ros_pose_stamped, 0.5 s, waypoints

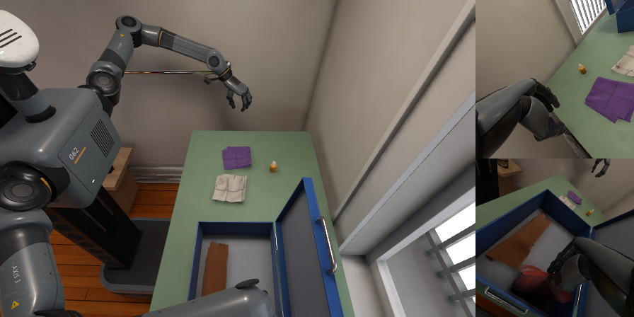R 597 -378 127, 1 -23 -97, -1 97 -23, 0, tips 16 35 124, 24 51 125, 6 52 124, -13 47 121. L 534 412 182, 2 0 -100, -94 33 -1, 30, tips 17 -24 123, 26 -70 125, 6 -71 125, -15 -70 121. Base. Camera 585 -450 825, -5 65 -76, 100 5 -2
right_pose: {position: {x: 0.5972, y: -0.3782, z: 0.1271}, orientation: {x: -0.007, y: 0.993, z: -0.115, w: 0.002}}
right_gripper: {position: 0.0000}
right_thumb: {thumb_x: 0.0161, thumb_y: 0.0353, thumb_z: 0.1242}
right_index: {index_x: 0.0238, index_y: 0.0511, index_z: 0.1251}
right_middle: {middle_x: 0.0056, middle_y: 0.0518, middle_z: 0.1244}
right_ring: {ring_x: -0.0126, ring_y: 0.0473, ring_z: 0.1213}
left_pose: {position: {x: 0.5339, y: 0.4125, z: 0.1816}, orientation: {x: -0.580, y: 0.815, z: -0.004, w: 0.006}}
left_gripper: {position: 0.0300}
left_thumb: {thumb_x: 0.0168, thumb_y: -0.0236, thumb_z: 0.1234}
left_index: {index_x: 0.0256, index_y: -0.0697, index_z: 0.1247}
left_middle: {middle_x: 0.0056, middle_y: -0.0705, middle_z: 0.1246}
left_ring: {ring_x: -0.0147, ring_y: -0.0703, ring_z: 0.1209}
base: {forward: 0.0000, left: 0.0000, turn_left: 0.000}

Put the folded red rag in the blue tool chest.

right_pose: {position: {x: 0.5951, y: -0.2971, z: 0.0677}, orientation: {x: -0.004, y: 0.967, z: -0.254, w: 0.001}}
right_thumb: {thumb_x: 0.0185, thumb_y: 0.0562, thumb_z: 0.1168}
right_index: {index_x: 0.0226, index_y: 0.0390, index_z: 0.1200}
right_middle: {middle_x: 0.0056, middle_y: 0.0469, middle_z: 0.1222}
right_ring: {ring_x: -0.0121, ring_y: 0.0472, ring_z: 0.1213}
left_pose: {position: {x: 0.5337, y: 0.4125, z: 0.1817}, orientation: {x: -0.580, y: 0.815, z: -0.005, w: 0.006}}
left_gripper: {position: 0.0305}
left_thumb: {thumb_x: 0.0167, thumb_y: -0.0237, thumb_z: 0.1234}
left_index: {index_x: 0.0259, index_y: -0.0705, index_z: 0.1245}
left_middle: {middle_x: 0.0056, middle_y: -0.0710, middle_z: 0.1246}
left_ring: {ring_x: -0.0147, ring_y: -0.0707, ring_z: 0.1214}
base: {forward: 0.0002, left: 0.0000, turn_left: 0.000}
